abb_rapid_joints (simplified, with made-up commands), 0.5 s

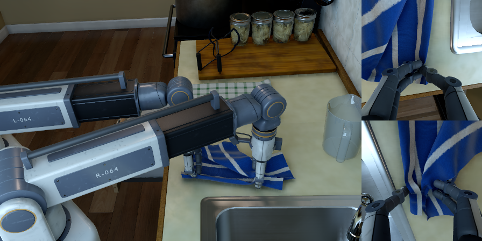R joints 21 92 141 2 -92 -57, 578 -361 938, 1 4 -100, 81 59 3, 47, tips 0 -33 146, 12 31 146, -12 31 147. L joints -41 92 131 7 -87 78, 462 -229 940, -2 -15 -99, -80 -59 11, 0, tips 0 4 143, 12 -7 146, -12 -6 145. Torso joints 649. Camera -27 -782 1693, 50 61 -61, 73 -67 -7
T_ROB_R: MoveAbsJ [20.8,92.5,140.9,2.2,-92.5,-57.1], v10, fine, tool0;
T_ROB_R: g_MoveTo 46.6;
T_ROB_R: Set_thumb [0.0,-32.7,145.6];
T_ROB_R: Set_index [11.5,31.2,146.3];
T_ROB_R: Set_middle [-11.5,30.8,146.7];
T_ROB_L: MoveAbsJ [-41.0,92.4,131.0,7.3,-87.4,77.9], v10, fine, tool0;
T_ROB_L: g_MoveTo 0.0;
T_ROB_L: Set_thumb [0.0,4.4,143.0];
T_ROB_L: Set_index [11.5,-7.1,145.6];
T_ROB_L: Set_middle [-11.5,-5.6,144.9];
Set_torso [649.3];

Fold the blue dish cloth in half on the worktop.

T_ROB_R: MoveAbsJ [20.5,93.9,142.0,1.3,-94.0,-56.8], v30, fine, tool0;
T_ROB_R: g_MoveTo 31.9;
T_ROB_R: Set_thumb [0.0,-23.7,145.6];
T_ROB_R: Set_index [11.5,22.2,146.3];
T_ROB_R: Set_middle [-11.5,21.7,146.7];
T_ROB_L: Set_thumb [0.0,-4.0,138.9];
T_ROB_L: Set_index [11.5,1.6,141.7];
T_ROB_L: Set_middle [-11.5,0.2,142.6];
